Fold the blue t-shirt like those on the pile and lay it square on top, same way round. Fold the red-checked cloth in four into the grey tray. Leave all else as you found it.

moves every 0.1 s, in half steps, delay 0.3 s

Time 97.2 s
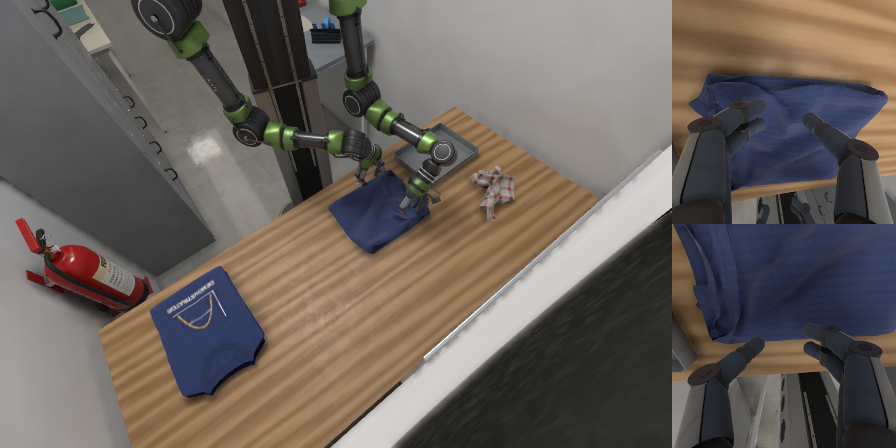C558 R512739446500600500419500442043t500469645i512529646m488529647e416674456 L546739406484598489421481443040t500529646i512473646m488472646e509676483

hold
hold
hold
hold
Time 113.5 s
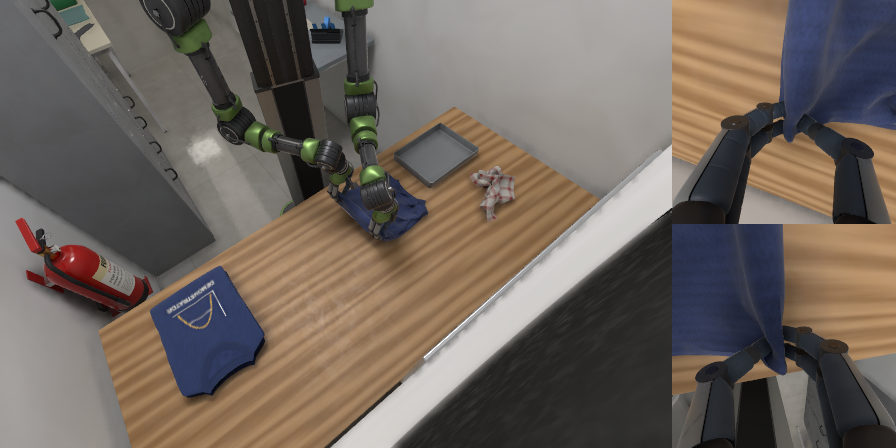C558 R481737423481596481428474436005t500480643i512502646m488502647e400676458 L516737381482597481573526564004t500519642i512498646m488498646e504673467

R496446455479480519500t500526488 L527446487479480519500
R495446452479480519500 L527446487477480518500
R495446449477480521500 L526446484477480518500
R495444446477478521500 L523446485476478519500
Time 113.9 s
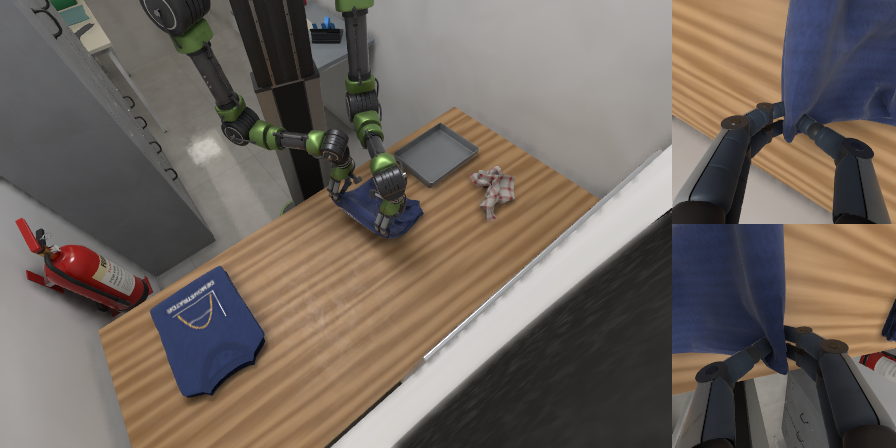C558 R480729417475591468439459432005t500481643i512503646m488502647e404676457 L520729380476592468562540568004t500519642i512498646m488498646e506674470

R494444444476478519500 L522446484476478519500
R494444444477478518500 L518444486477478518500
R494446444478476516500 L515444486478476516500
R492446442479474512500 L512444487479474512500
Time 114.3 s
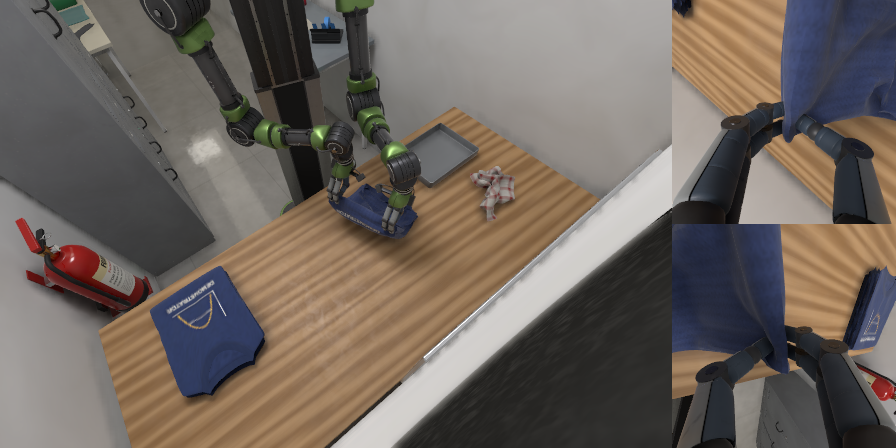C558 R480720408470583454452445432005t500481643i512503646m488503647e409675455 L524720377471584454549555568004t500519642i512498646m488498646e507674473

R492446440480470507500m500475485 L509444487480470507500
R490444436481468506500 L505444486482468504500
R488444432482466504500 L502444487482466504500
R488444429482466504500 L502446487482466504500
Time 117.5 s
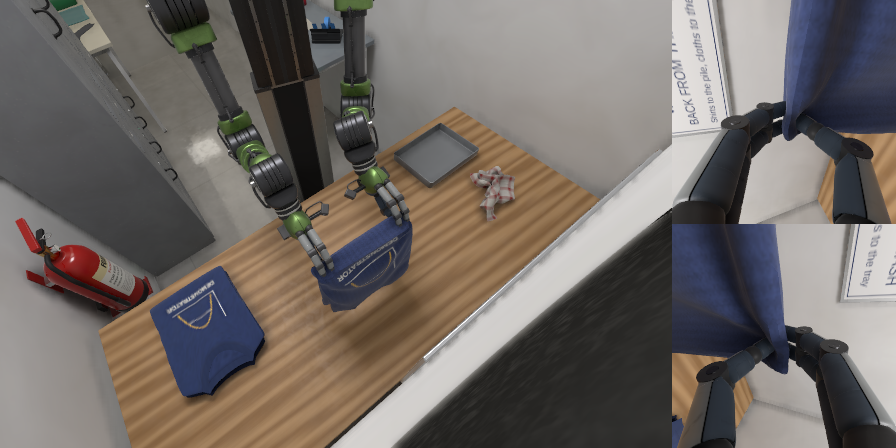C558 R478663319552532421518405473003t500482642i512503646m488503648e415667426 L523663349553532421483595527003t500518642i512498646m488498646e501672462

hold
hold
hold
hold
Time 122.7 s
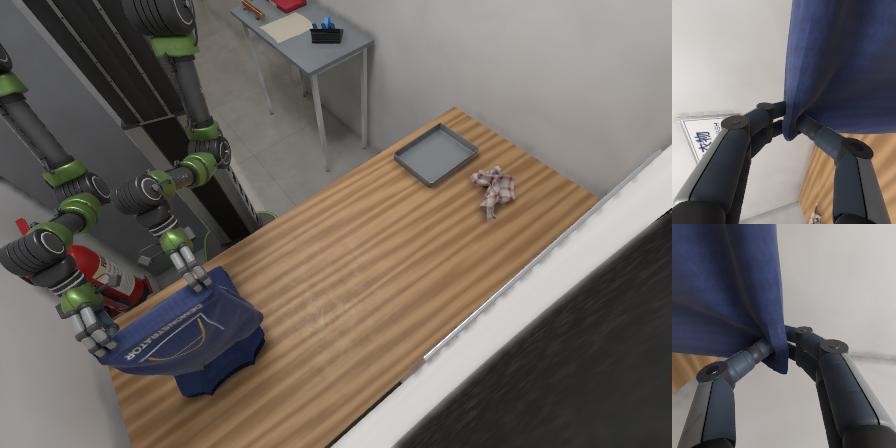C558 R367661279556531423519405476003t500482642i512503646m488503648e302666386 L410661311557531424482595525003t500518642i512498646m488498646e386671423

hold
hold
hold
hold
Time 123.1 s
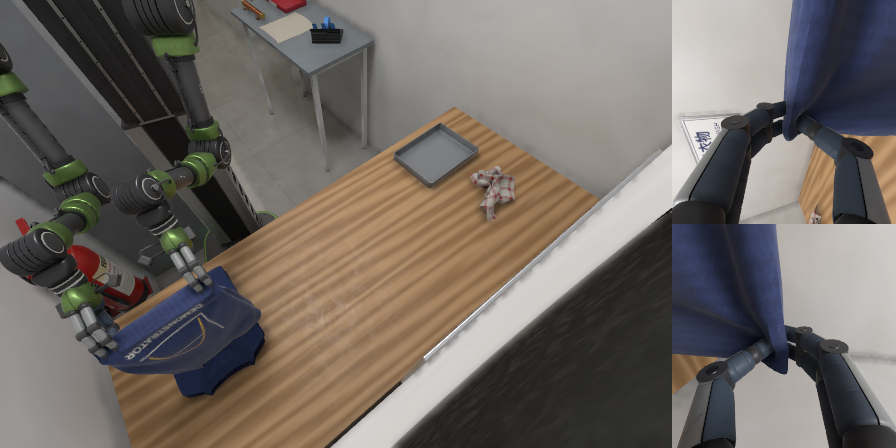C558 R367661279556531423519405476003t500482642i512503646m488503648e302666386 L410661311557531424482595525003t500518642i512498646m488498646e386671423

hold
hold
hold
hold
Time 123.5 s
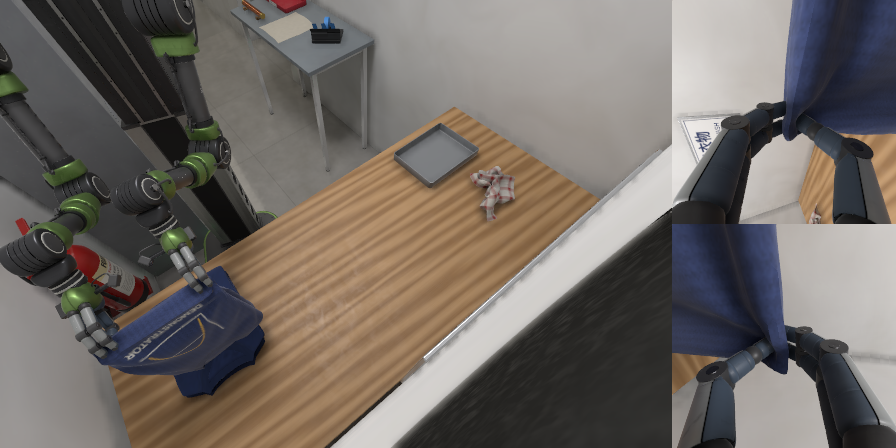C558 R367661279556531423519405476003t500482642i512503646m488503648e302666386 L410661311557531424482595525003t500518642i512498646m488498646e386671423

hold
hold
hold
R504498491 L506498489
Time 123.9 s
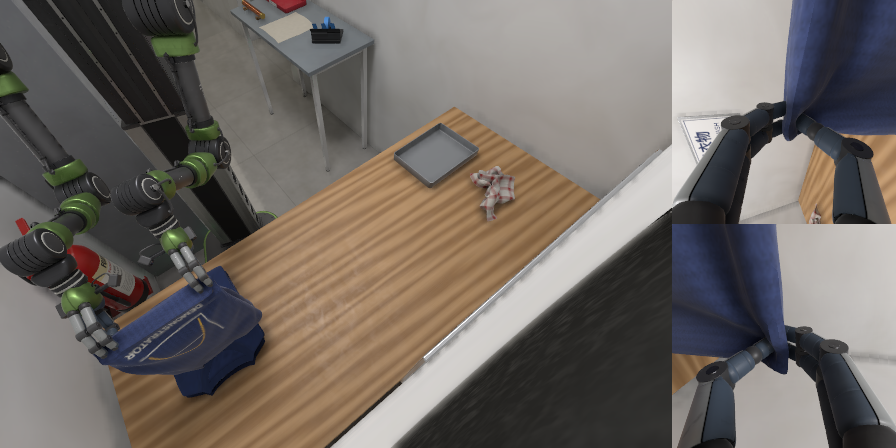C558 R367661279556531423519405476003t500482642i512503646m488503648e302666386 L410661311557531424482595525003t500518642i512498646m488498646e386671423

R511498478 L512498477
R518498466 L518498466
R522500461 L520500460
R523500460 L521500458
R523500460 L522500457
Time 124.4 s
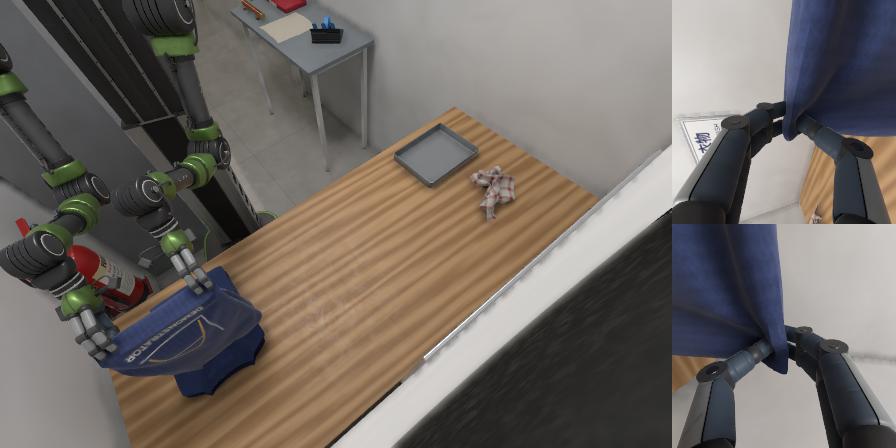C558 R368661277556531423519405476003t500482642i512503646m488503648e303665384 L411660309557531424482595525003t500518642i512498646m488498646e386670422

R523498460 L522500457499502502500
R522498457 L522500457
R522500457 L524502455
R524502455500502500500 L526502455
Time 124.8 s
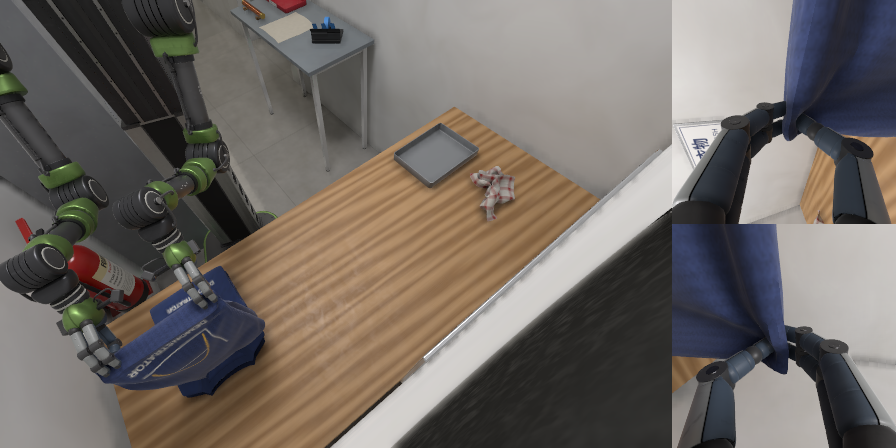C558 R372661269556531423519405476003t500482642i512503646m488503648e306662379 L415661301557531424482595525003t500518642i512498646m488498646e387668417

R524504458 L525504456
R524504458 L522504457
R526504459 L524506458500502500500
R526508459 L526510459
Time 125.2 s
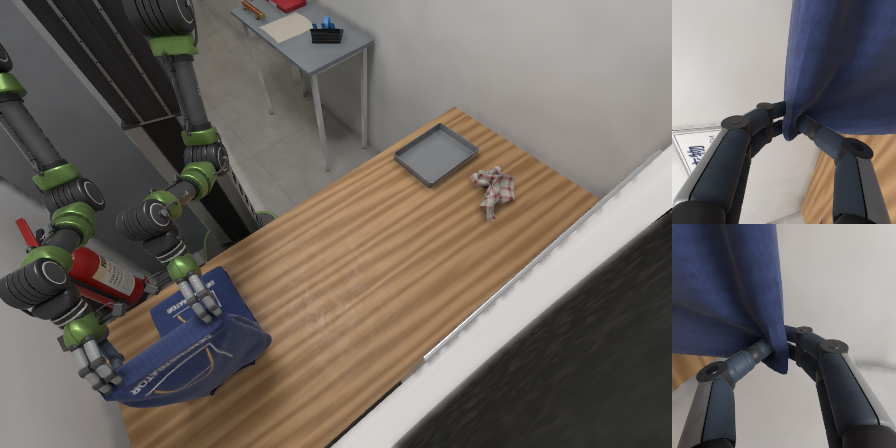C558 R376662262556531423518405475003t500482642i512503646m488503648e309657373 L419662293556531423482595525003t500518642i512498646m488498646e389665411

R524518461 L526518459
R524528461 L526530459
R522538464 L522538464
R519544472 L519544472
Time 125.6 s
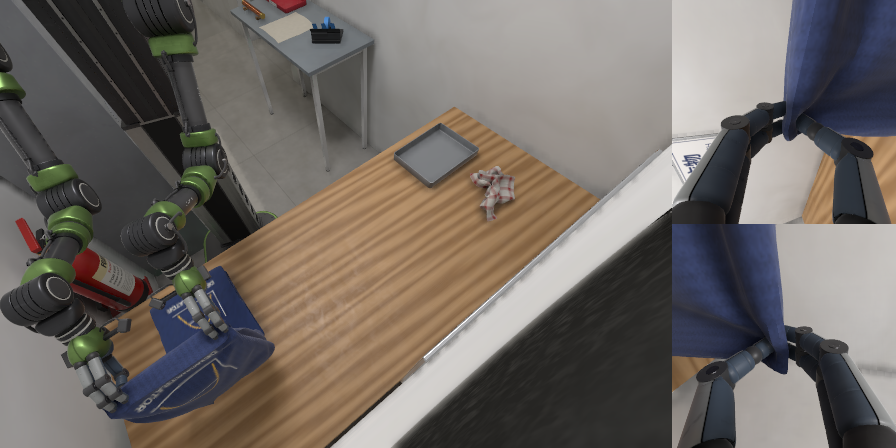C558 R380663254556531423518405475003t500482642i512503646m488503648e312652368 L423663286556531423482595525003t500518642i512498646m488498646e391662405

R508544486502500501500 L508544486
R498544503503500502500 L498542503500500503500
R484540525505500504500 L485542524503500502500
R472540541505500504500 L472540541505500504500
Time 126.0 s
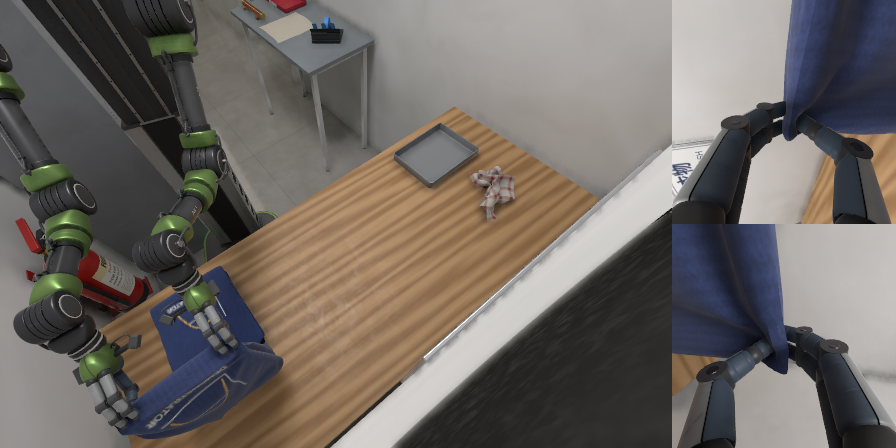C558 R384670248556531423518405475003t500482642i512503646m488503648e315647363 L427670280556531423482595525003t500518642i512498646m488498646e392660402

R462540554505500504500 L462540554505500504500
R454542561505500504500 L456542562506500505500
R453542562505500504500 L455542564
R455544564505500504500 L456544562505500504500
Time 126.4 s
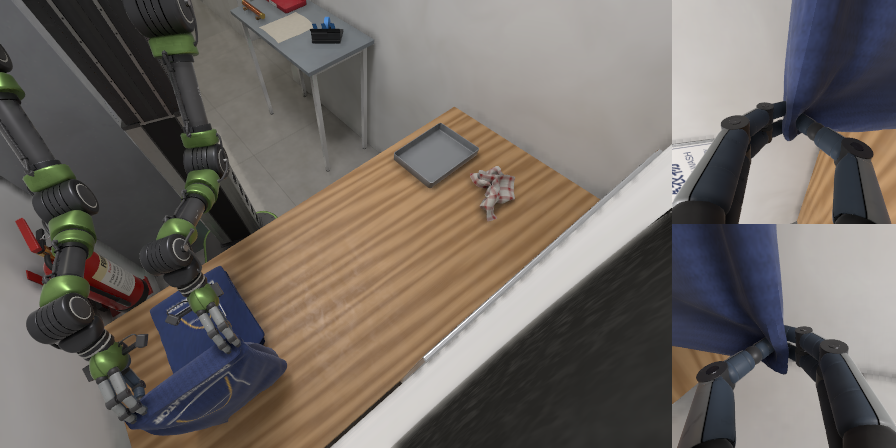C558 R381677252555534424520406473003t500482642i512503646m488503648e314649365 L425677283555533424480594527003t500518642i512498646m488498646e392662404

R457544560505500504500 L457546560505500504500
R458546559506500505500 L460546557506500505500
R460546557 L460546557506500505500
R460548557506500505500 L460546557506500505500
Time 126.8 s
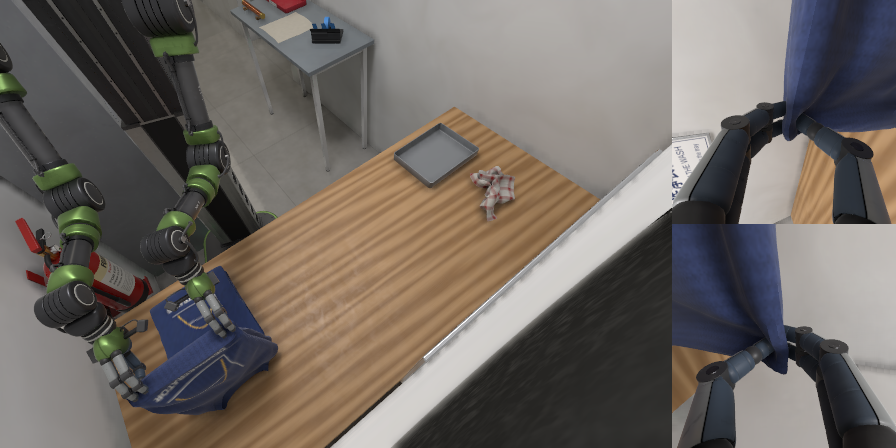C558 R374684261554537425522407470003t500482642i512503646m488503647e308658373 L417684293554537425479593530003t500518642i512498646m488498646e389667413

R460548557 L460548557506498505500
R460546557506498505500 L460548557
R460548557506498505500 L460548557505500504500
R460546557506500505500 L458548559506500505500
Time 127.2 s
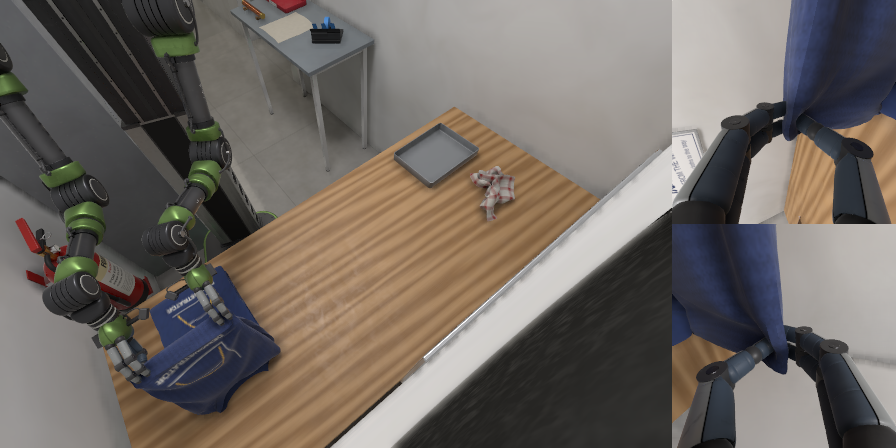C558 R367692271553541426524409467003t500482642i512503646m488503647e303664382 L411692302553541426476591533003t500518642i512498646m488498646e387670422

R460548557505500504500 L460548557505500506500
R460548557505500504500 L460546557506500505500
R461548556505500504500 L462548557505500504500
R461546556506500505500 L462546557505500504500
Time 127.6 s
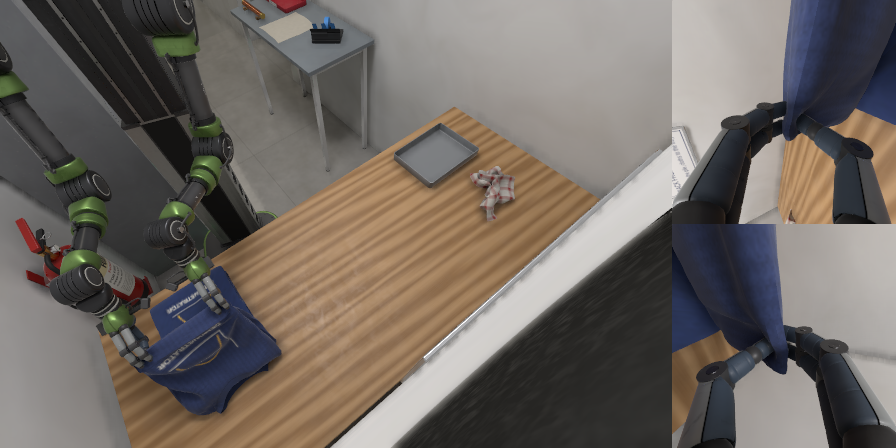C558 R361701280553545428526411464003t500482643i512503646m488503647e299669390 L404701311552545427474590536003t500519642i512498646m488498646e386673430

R462544554505500506500 L462546554505500504500
R462544554505500506500 L462544554506500505500
R462544554506500505500 L462544554506500505500
R463544552506500505500 L463542552505500506500
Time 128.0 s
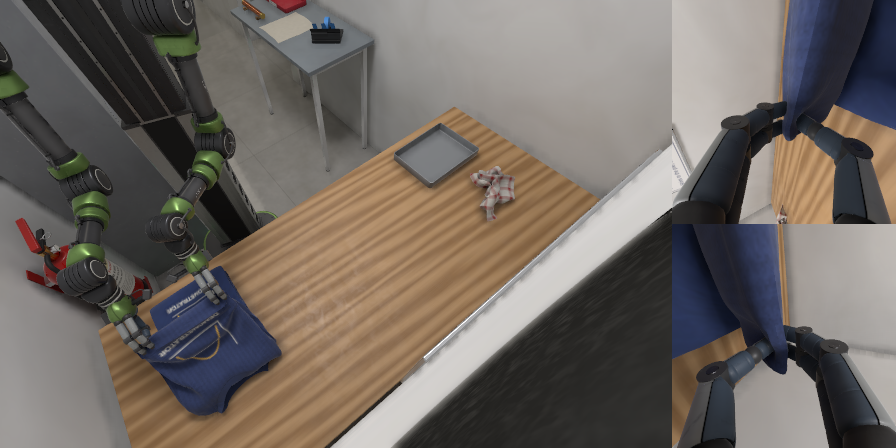C558 R354709289552548429528412461003t500482643i512503646m488503647e294672398 L398709320551548429472588539003t500519642i512498646m488498646e386675438

R463542552506500505500 L463542552506500505500
R464542551506500505500 L464542551506500505500
R464540551 L464542551506500505500
R466540549505500504500 L466540549506500505500
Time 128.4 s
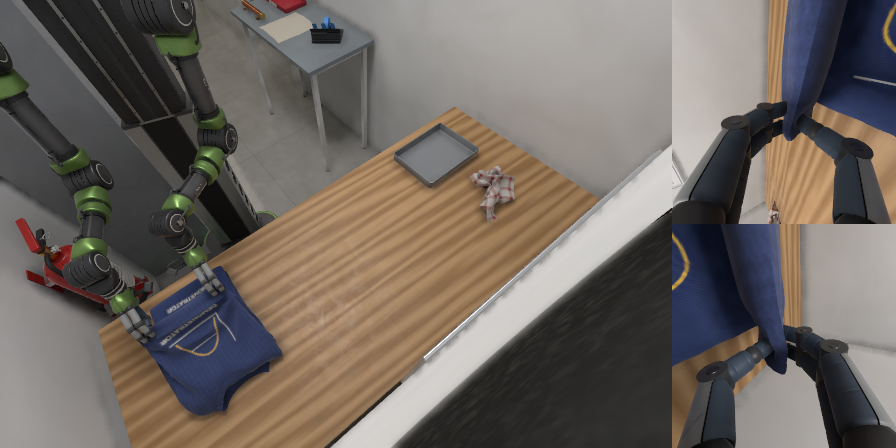C558 R348716297550552431531415458004t500482643i512503646m488503647e290674406 L392716329550551430470586542003t500519642i512498646m488498646e386676444

R467538548506500505500 L467538548506500505500
R468538546506500505500 L469536544506500505500
R469536544506500505500 L470536543505500506500
R472534541505500504500 L472536544
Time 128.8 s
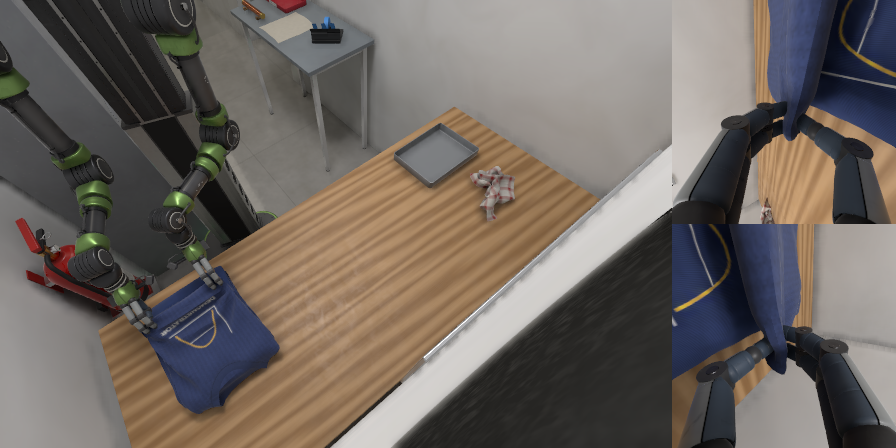C558 R342723305549555432532416455004t500482643i512503646m488502647e286676413 L386723337549555432468583545003t500519642i512498646m488498646e387676449

R473532540505500504500 L472534541505500504500
R474532538505500504500 L474532538505500504500
R475530536505500504500 L475530536505500504500
R475528534505500504500 L478528533505500504500
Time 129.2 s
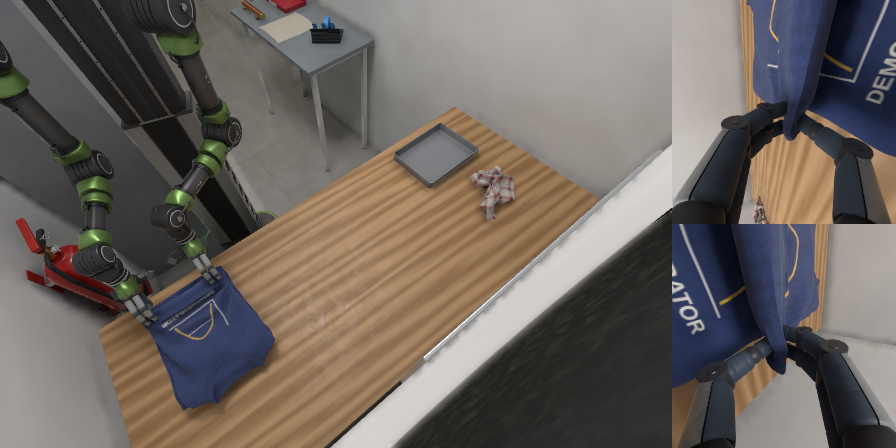C558 R337729312548558434534419453004t500482643i512503646m488502647e284676419 L381729343547558434466581547003t500519642i512498646m488499646e388676453

R476528532505498504500 L479528532505500504500
R480526530505498504500 L480526530505500504500
R481524528505500504500 L481524528505500504500
R482522527 L482522527505500504500
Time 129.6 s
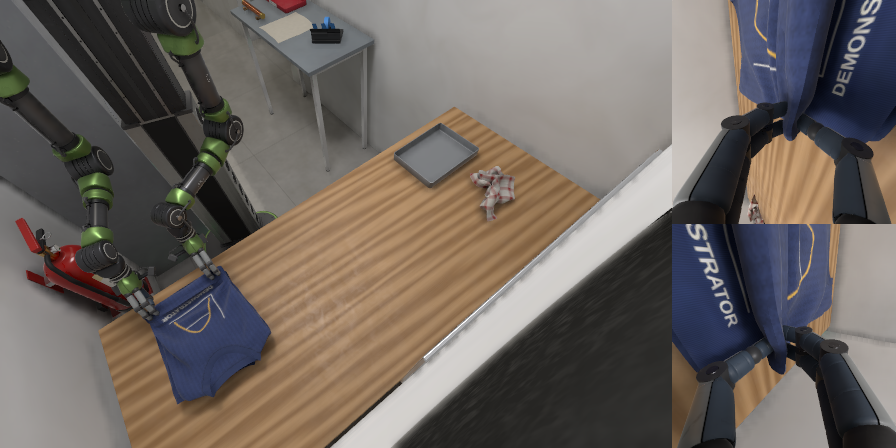C558 R333735317546561436536421450004t500482643i512503646m488502647e282676424 L377735349546561436464579549003t500519642i512498646m488499646e389676456

R485520524503500502500 L485520524
R486518522503500502500 L486518522503500502500
L491512516
R493506510
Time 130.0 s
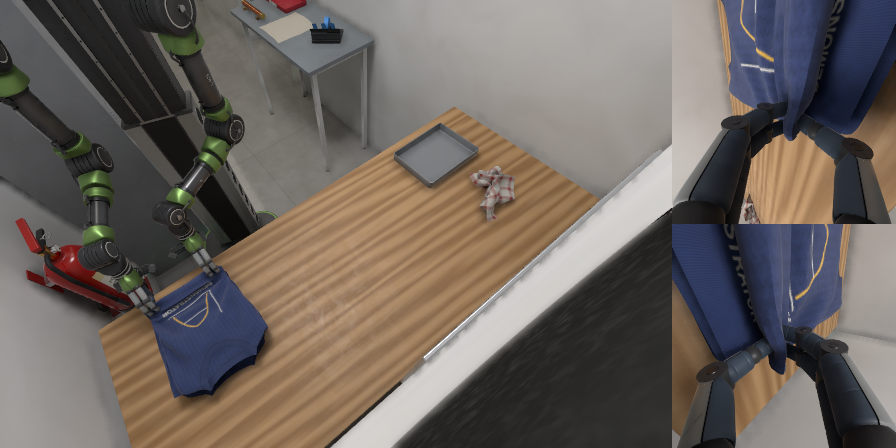C558 R330739322546563437537422449004t500482643i512503646m488502647e281676427 L374739353545563437463577551003t500519642i512498646m488499646e389676457

hold
hold
L499500502
hold
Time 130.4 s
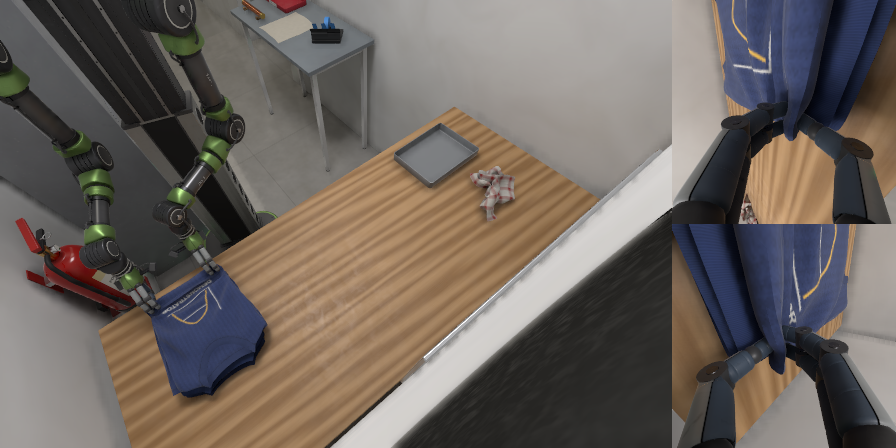C558 R329741324545564438537423448004t500482643i512503646m488502647e280676429 L372741355545564438463577552003t500519643i512498646m488499646e390676458

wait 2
Rm500476485 Li500522487
Rt500519492i500487492m500485490 Lt500482493i500514491m500512492
Rt500505499i500506498m500505497 Lt500495499i500494498m500494498
Rt500494502i500520500m500520499 Lt500505503i500479501m500479501
Rt500491503i500521501m500521500 Lt500508503i500478500m500478501
Rt500490503i500519501m500520500 Lt500509503i500480500m500480501
Rt500495501i500508501m500509500 Lt500504501i500491500m500491500
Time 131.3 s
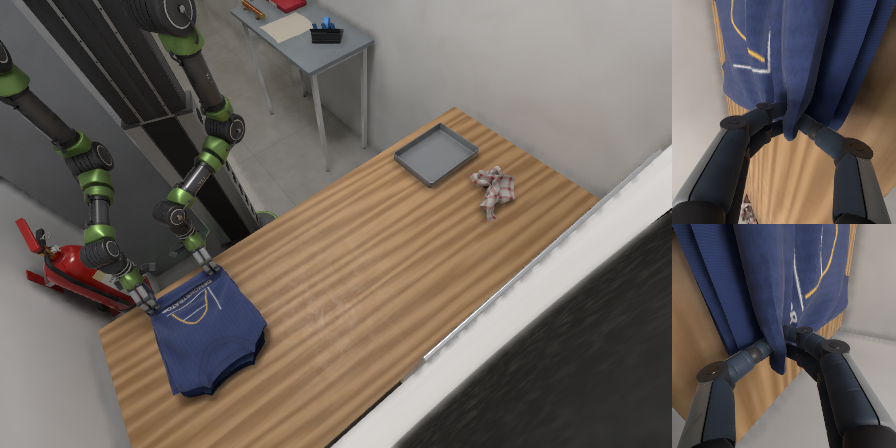C558 R329741324545564438537423448005t500482643i512503646m488503647e280676429 L372741355545564438463577552004t500519643i512498646m488497646e390676458

Rt500499500i500502500m500502500 Li500498500m500498500
Ri500499500 Lm500502500
hold
Ri500499500m500499500 L499498502
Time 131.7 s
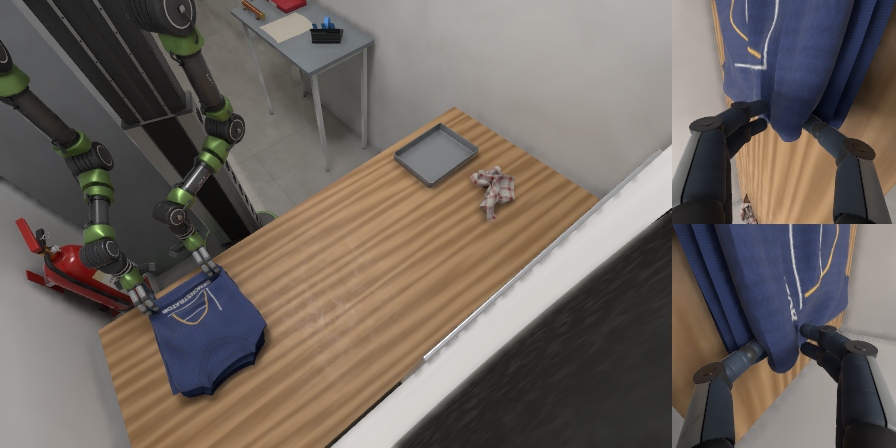C558 R329741324545564438538423448036t500474646i512526646m488527646e280676429 L372741355545564438462577552036t500526646i512474646m488473646e390676458

R500498503499500502500 L498498503
hold
R499498504
L499498504
R495498506 L497498508
R493498510 L494498511
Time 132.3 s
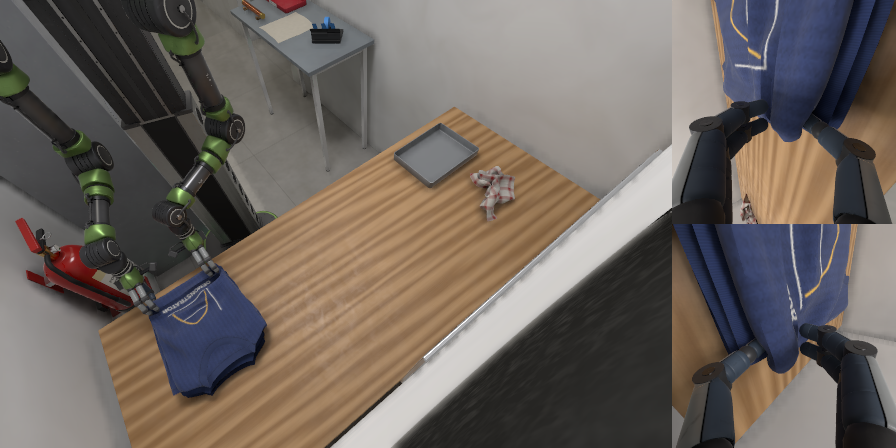C558 R329741324545564438538424448035t500474646i512525646m488525646e280676429 L372741355545564438462577552034t500526646i512475646m488475646e390676458

R488498516 L490498517
R486498522 L485500524
R481498528 L481500528
R479498532 L478498533
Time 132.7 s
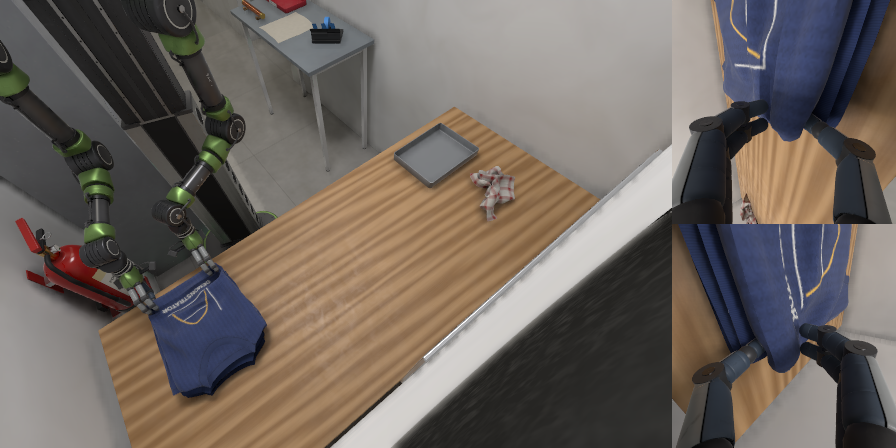C558 R328741325545564438538424448035t500474646i512525646m488525646e280676430 L371741356545564438462577552034t500526646i512475646m488475646e390676458

R476498535 L476498535
R476498535 L475498534
R478496533 L479498532
R479496532 L480496530
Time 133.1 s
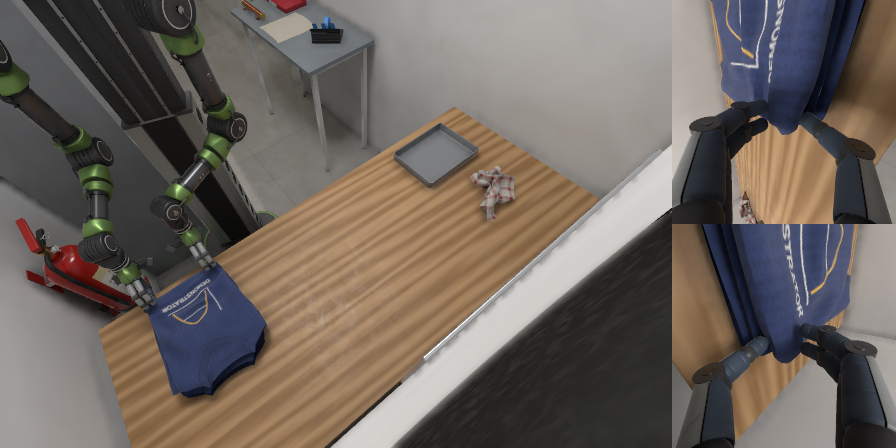C558 R325741329545564438538424448034t500474646i512525646m488525646e278675434 L368741361545564438462577552034t500526646i512475646m488475646e391676460

R482492527 L482492527
R485486524 L485484524
R487472520 L486472519
R486462519 L488462519
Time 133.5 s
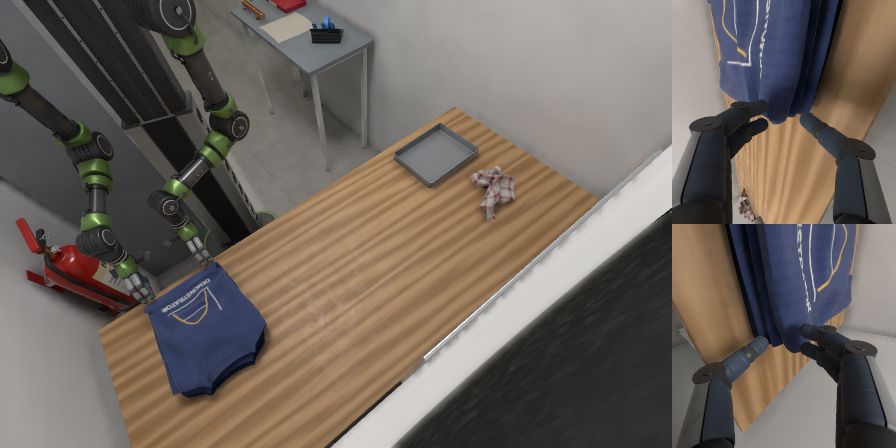C558 R321740334545564438538424448034t500474646i512525646m488525646e277674440 L365740366545564438462577552034t500526646i512475646m488475646e393676462

R487452518 L488452519
R489448514 L490450517
R493460512 L493460512
R497476508 L495476506
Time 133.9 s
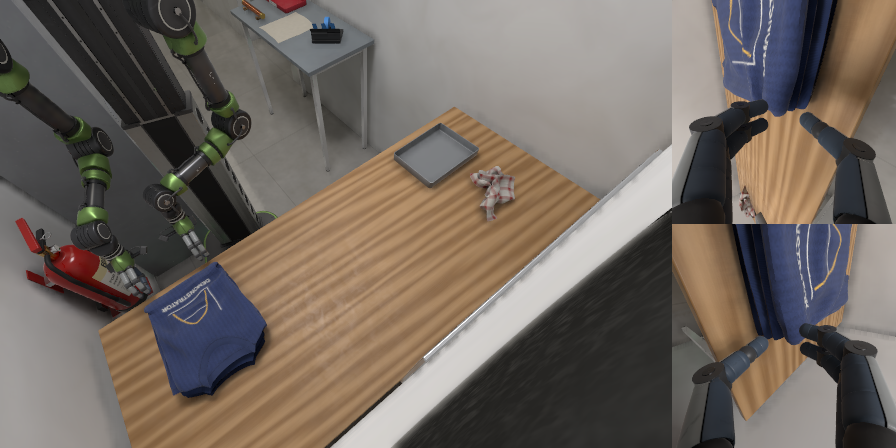C558 R319736337545564438538424448034t500474646i512525646m488525646e276674444 L362736369545564438462577552034t500526646i512475646m488475646e394676463

hold
hold
hold
hold
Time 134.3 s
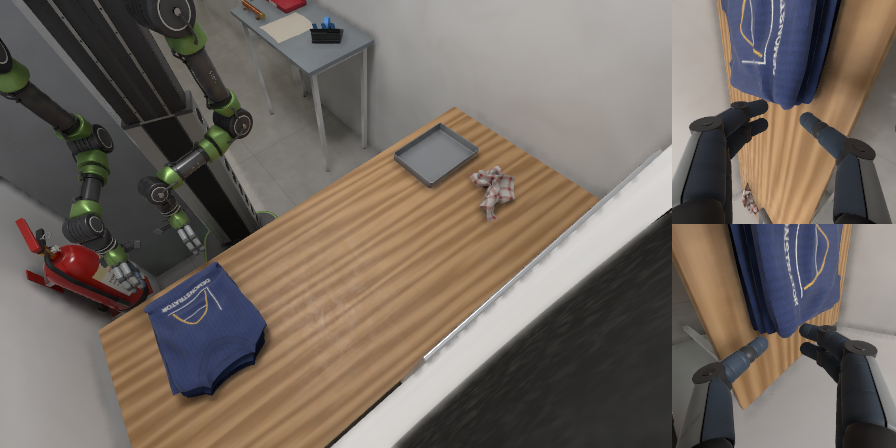C558 R318730339545564438538424448034t500474646i512525646m488525646e275673447 L361730371545564438462576552034t500526646i512475646m488475646e396675464

R498500486t500508500i500493500m500493500 L517500500t500492500i500506501m500507501
R494500471498502499500t500512500i500488500m500489500 L534500498t500488500i500511501m500511501
R492498451t500508500i500492500m500492500 L551500496t500492500i500511500m500511500
R490498443497504498500t500508497i500494498m500494498 L559498494t500492497i500507498m500507498
R489500434497504498500t500503500i500497500m500498500 L566500492t500497500i500504500m500503500
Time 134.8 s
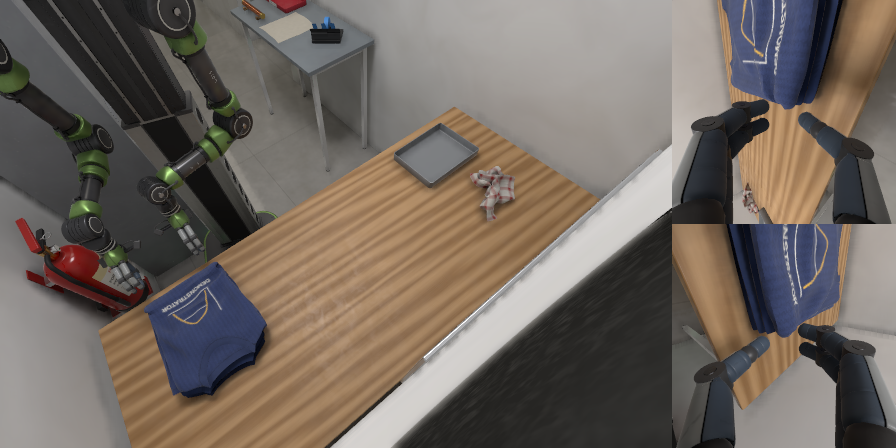C558 R317730338545564438538423448027t500478646i512522647m488522646e275673447 L362730370545564438462577552028t500523646i512477647m488478647e396675464

R491500428496504499500t500507498i500495499m500495499 L571500488t500492497i500506498m500506498
R494500425496506499500t500516493i500488496m500488496 L575498484t500486494i500511496m500512495
R497498420496506499500t500501500i500499500m500499500 L579498482t500502501i500500501m500499500
R503498420494506498500t500494503i500503502m500502502 L578498476i500496502
